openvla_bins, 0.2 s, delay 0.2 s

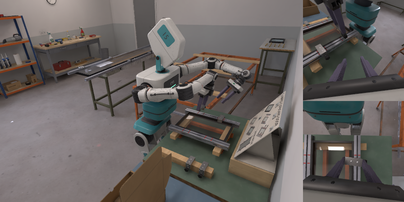R 361 41 1388, -11 80 59, 68 -37 64, 67. L 538 -13 1487, -64 71 29, -30 -58 76, 56. Base. Camera 880, -5 -88 -47

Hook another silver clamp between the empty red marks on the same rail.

128 133 131 126 127 127 109 128 128 128 128 128 128 111 128 128 128
